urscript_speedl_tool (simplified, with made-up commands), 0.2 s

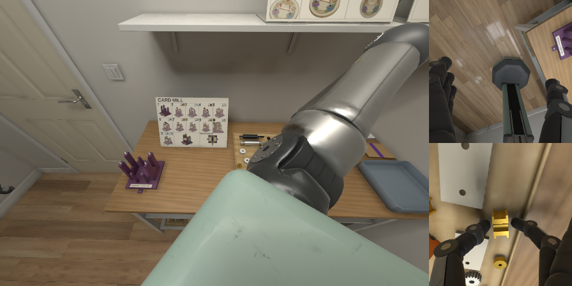R 350 671 438, 2 100 -2, 23 -2 -97, 29, tips 0 -24 145, 23 101 131, 0 23 147, -23 100 131. L -551 329 85, 0 100 0, 59 0 81, 126, tips 0 76 145, 23 -74 147, 0 -74 147, -23 -74 147. Base. Head -54 48. Camera 702, 0 75 67, 100 0 0

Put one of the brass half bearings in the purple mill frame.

right: speedl(in_tool([-0.001, 0.003, 0.000, -0.01, 0.00, 0.04]), a=5)
right: rq_move(216)
right: set_thumb([0.000, 0.019, 0.000])
right: set_index([0.000, 0.000, 0.000])
right: set_middle([0.000, -0.012, 0.000])
right: set_ring([0.000, -0.002, 0.005])
left: speedl(in_tool([0.000, 0.000, 0.000, 0.00, 0.00, 0.00]), a=5)
left: rq_move(0)
left: set_thumb([0.000, 0.000, 0.000])
left: set_index([0.000, 0.000, 0.000])
left: set_middle([0.000, 0.000, 0.000])
left: set_ring([0.000, 0.000, 0.000])
set_base([0.000, 0.000, 0.00])
set_head([0.00, 0.00])
